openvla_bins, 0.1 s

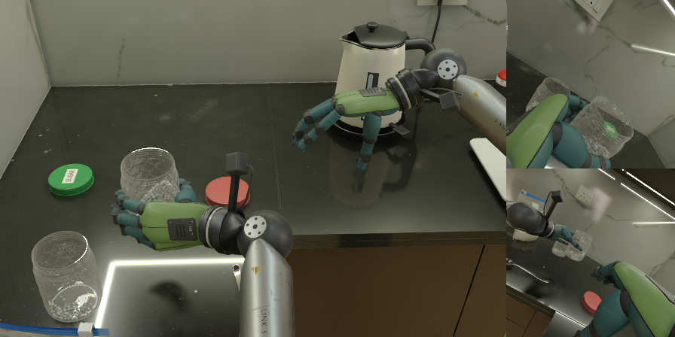R 132 -25 931, -42 82 39, -90 -33 -28, 96, tips 15 -12 123, 21 106 124, 4 106 125, -12 107 122, -27 101 104. L -154 36 856, -37 -33 87, 93 -21 31, 81, tips 16 0 125, 21 -96 125, 4 -96 125, -13 -94 121, -28 -93 108. Camera 689, 0 -80 -60

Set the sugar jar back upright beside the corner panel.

131 125 129 128 128 128 255 128 128 128 128 128 128 128 128 128 128 128 128 128 128 128 123 124 143 128 132 131 176 128 128 128 128 128 128 128 128 128 128 128 128 128 128 128
